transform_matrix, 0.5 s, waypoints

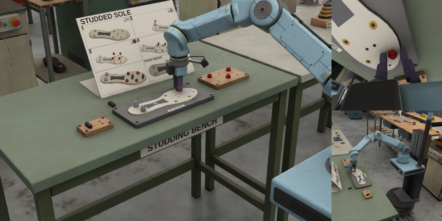R 711 93 920, 0 0 -100, 96 -28 0, 26. Base. Camera -480 1065 1608, 71 -54 -45, -62 -79 -3
matrix: 0.282 0.959 -0.002 0.711 0.959 -0.282 -0.002 0.093 -0.003 -0.001 -1.000 0.920; gripper: 0.026
base: 0.000 0.000 0.000

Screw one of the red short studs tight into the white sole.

matrix: -0.376 0.927 0.000 0.715 0.927 0.376 -0.005 0.086 -0.004 -0.002 -1.000 0.919; gripper: 0.000
